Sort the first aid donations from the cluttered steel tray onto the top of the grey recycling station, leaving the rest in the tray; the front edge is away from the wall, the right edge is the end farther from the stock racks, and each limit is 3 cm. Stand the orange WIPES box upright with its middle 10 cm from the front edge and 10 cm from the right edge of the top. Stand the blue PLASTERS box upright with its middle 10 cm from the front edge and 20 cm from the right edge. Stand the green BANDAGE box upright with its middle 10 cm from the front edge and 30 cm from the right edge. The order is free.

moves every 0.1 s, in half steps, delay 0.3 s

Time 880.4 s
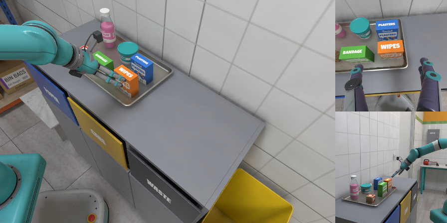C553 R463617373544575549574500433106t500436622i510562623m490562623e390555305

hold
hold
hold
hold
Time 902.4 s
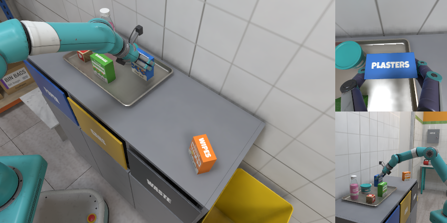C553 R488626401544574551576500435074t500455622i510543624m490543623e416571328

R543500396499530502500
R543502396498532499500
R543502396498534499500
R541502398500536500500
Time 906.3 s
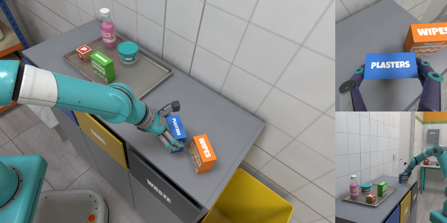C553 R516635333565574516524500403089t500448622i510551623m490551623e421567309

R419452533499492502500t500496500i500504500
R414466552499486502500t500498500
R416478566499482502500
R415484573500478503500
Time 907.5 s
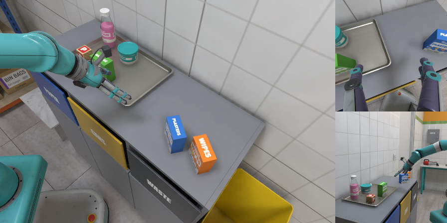C553 R469618363556575535555499416106t500436622i510562623m490563623e389558303

R420496580500476503500
R426500579500480503500
R445508571500484503500
R463516560500488503500
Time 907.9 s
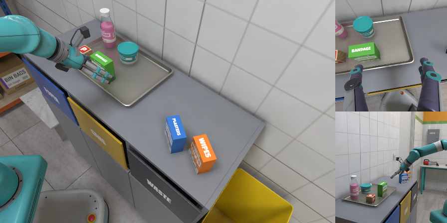C553 R453616379548576544569499428106t500436622i510562623m490563623e387557302

R482512536
R493506515
R499500502500498500500
hold
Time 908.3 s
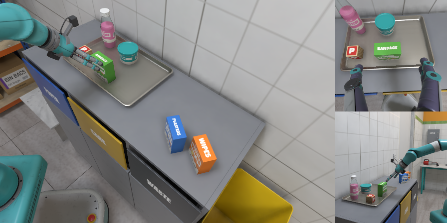C553 R443618392542577548576499435106t500436622i510562623m490563623e389558307

hold
hold
hold
hold
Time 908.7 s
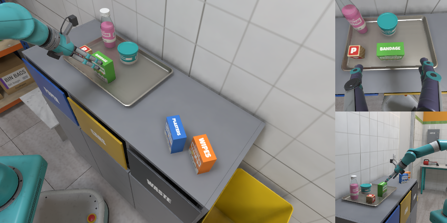C553 R442618393542577549576499435106t500436622i510562623m490563623e389558308

hold
R503504502t500501500i500499500m500499500
R510518513t500503501m500498501
R520536523t500508503i500494502m500494502
R528550532502500501500t500504500i500498500m500498500
R530554536t500507502i500494502m500494502
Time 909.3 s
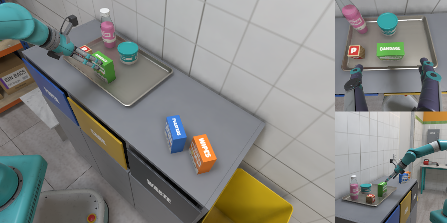C553 R442618393542577549576500435106t500436622i510562623m490562623e389558309

R528550532t500499498i500499499m500500499
R523540526t500501500i500498500m500499500
R516528518t500506501i500495501m500495501
R510518513t500502499i500498499m500498499
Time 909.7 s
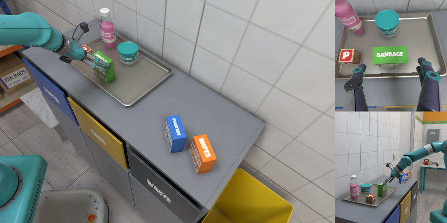C553 R447627399541577549576500435101t500443624i510558624m490558624e394560317

R505510506m500498499
Rt500499499i500501499m500502499
Rt500509501i500494501m500495501
Rt500501500i500499500m500499500
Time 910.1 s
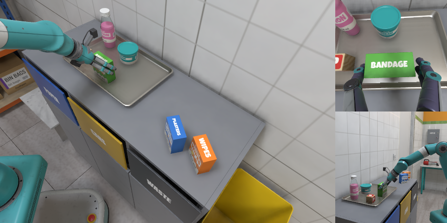C553 R451634403541577549576500435093t500447624i510554625m490554625e398562323

Rt500506501i500495501m500494501
Rt500502499i500496499m500497499
Rt500508499i500491499m500491499
Rt500507499i500491499m500492499
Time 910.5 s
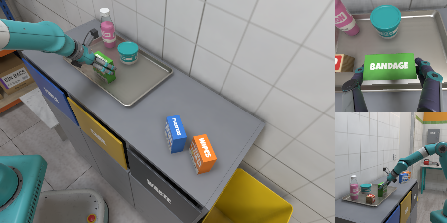C553 R451634403541577549576500435087t500450624i510551624m490552624e399563324

Rt500502500i500500499m500501500
Rt500505501i500496501m500498501
Rt500513501i500491501m500492501
Rt500515500i500487501m500488501
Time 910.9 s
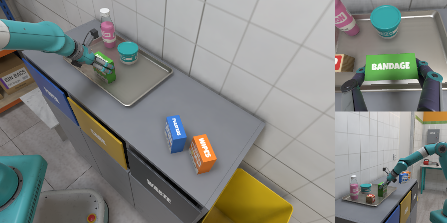C553 R451634403541577549576500435077t500454623i510545623m490546623e398563324

Rt500516500i500484500m500486500
Rt500517499m500486500
hold
hold
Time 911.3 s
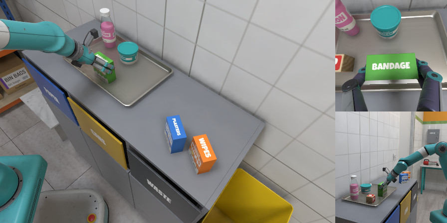C553 R451634403541577549576500435075t500456623i510545624m490545624e398563324

R500476500
R502452497500502500500
R515436481500504500500
R532434462500506500500
R551452441500512500500
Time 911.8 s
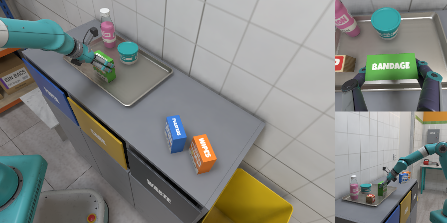C553 R451631403541577549576500435074t500456623i510544624m490544624e398562323

R562474430500520500500
R567492423500526500500
R570498420500532500500
R568502419498534499500
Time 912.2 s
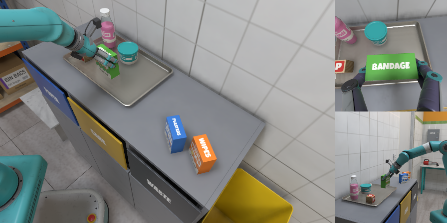C553 R459620394544577547572501431074t500456623i510544624m490544624e397560317

R570502420498536499500
R570502420498536499500
R570502420498536499500
R570506420498532499500
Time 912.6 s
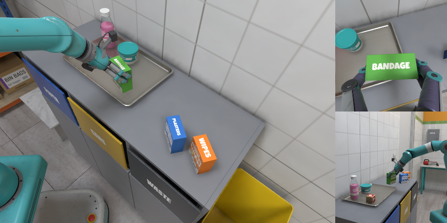C553 R473620378553577536556501417074t500456623i510544624m490544624e398560313

R567510423498530499500
R559518434500524500500
R546524447500518500500
R526518470498510499500
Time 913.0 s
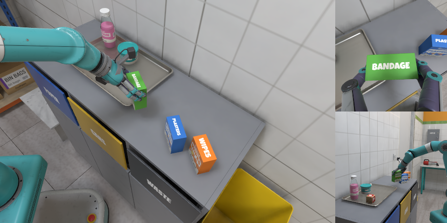C553 R489621359560577521533501406074t500456623i510544624m490544624e402560311

hold
hold
hold
hold
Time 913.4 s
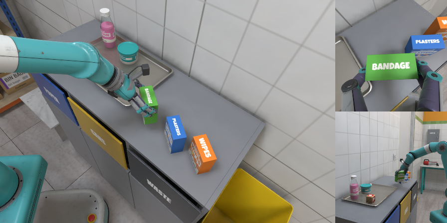C553 R495624352562577516525500403074t500456623i510544624m490544624e405561312

R507518491
R515534484500502500500
R513546487
R505544494
